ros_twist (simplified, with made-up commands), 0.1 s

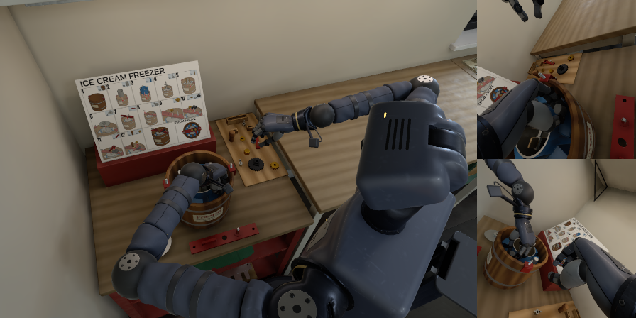R 450 -200 303, 35 24 -90, 74 52 43, 6, tips 15 32 125, 15 62 126, 6 44 74, -10 40 66, -22 39 59. L 488 -50 161, -5 -3 -100, -22 97 -2, 14, tips 15 -31 124, 25 -61 126, 6 -60 125, -10 -41 57, -22 -41 52. Base. Camera 105 395 1063, 36 -51 -78, -77 -64 6

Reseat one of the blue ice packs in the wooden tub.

right_twist: {linear: {x: 0.000, y: 0.000, z: 0.000}, angular: {x: 0.00, y: 0.00, z: 0.00}}
right_gripper: {position: 0.006}
right_thumb: {thumb_x: 0.000, thumb_y: 0.000, thumb_z: 0.000}
right_index: {index_x: 0.000, index_y: 0.000, index_z: 0.000}
right_middle: {middle_x: 0.000, middle_y: 0.000, middle_z: 0.000}
right_ring: {ring_x: 0.000, ring_y: 0.000, ring_z: 0.000}
right_little: {little_x: 0.000, little_y: 0.000, little_z: 0.000}
left_twist: {linear: {x: 0.000, y: 0.000, z: 0.000}, angular: {x: 0.00, y: 0.00, z: 0.00}}
left_gripper: {position: 0.000}
left_thumb: {thumb_x: 0.000, thumb_y: 0.000, thumb_z: 0.000}
left_index: {index_x: 0.000, index_y: 0.000, index_z: 0.000}
left_middle: {middle_x: 0.001, middle_y: -0.009, middle_z: -0.002}
left_ring: {ring_x: 0.000, ring_y: 0.000, ring_z: 0.000}
left_little: {little_x: 0.000, little_y: 0.000, little_z: 0.000}
cmd_vel: {linear: {x: 0.000, y: 0.000}, angular: {z: 0.00}}
